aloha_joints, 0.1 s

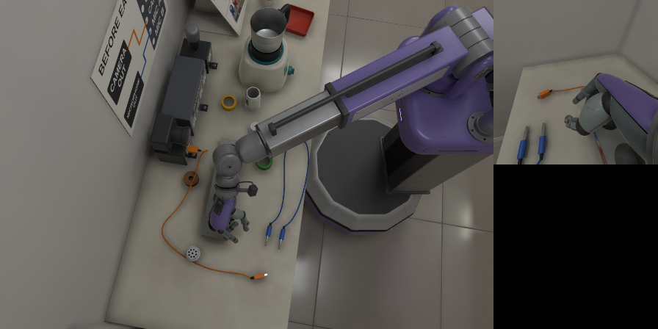R joints -25 81 173 45 -65 -22, 605 429 71, -49 34 -81, 68 73 -11, 11, tips 15 26 122, 15 69 123, 6 36 87, -9 31 78, -18 32 70. Torso joints 700. Base. Camera 604 600 1169, -2 -32 -95, -100 1 2
[-0.433, 1.410, 0.173, 0.777, -1.134, -0.386, 0.12, 0.015, 0.026, 0.122, 0.015, 0.069, 0.123, 0.006, 0.036, 0.087, -0.009, 0.031, 0.078, -0.018, 0.032, 0.070, 0.700, 0.000, 0.000, 0.000]

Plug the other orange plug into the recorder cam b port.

[-0.452, 1.408, 0.192, 0.809, -1.206, -0.519, 0.12, 0.015, 0.026, 0.122, 0.015, 0.068, 0.123, 0.006, 0.036, 0.086, -0.008, 0.031, 0.077, -0.018, 0.032, 0.070, 0.700, 0.000, 0.000, 0.000]
